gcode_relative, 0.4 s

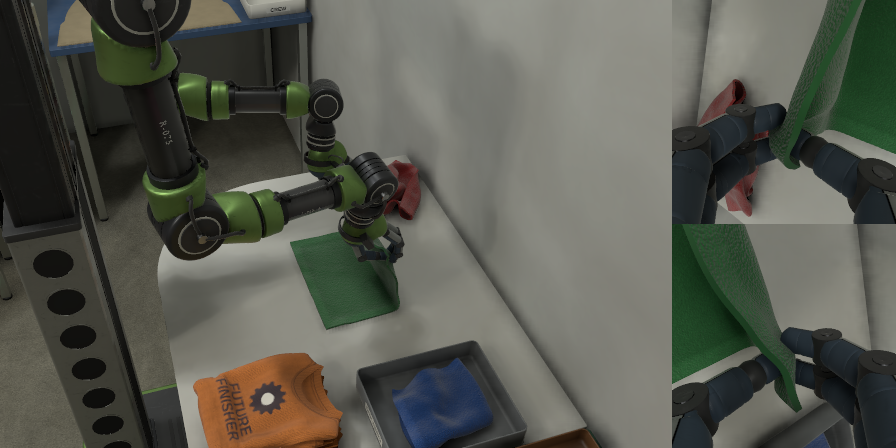R 491 -106 141, 51 8 -86, 85 -16 49, 0, tips 0 -4 141, 12 7 144, -12 7 144. L 489 110 143, 51 -9 -85, -85 -17 -50, 0, tips 0 3 140, 12 -7 144, -12 -5 144. Base. Camera 61 -1103 1152, 23 72 -65, 95 -30 0

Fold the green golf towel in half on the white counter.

T1 G91 G1 X3.3 Y-0.7 Z-3.6 A-0.1 B0.2 C0.0 S0.0
T2 G91 G1 X2.9 Y0.1 Z-3.8 A0.2 B0.5 C-0.1 S0.2
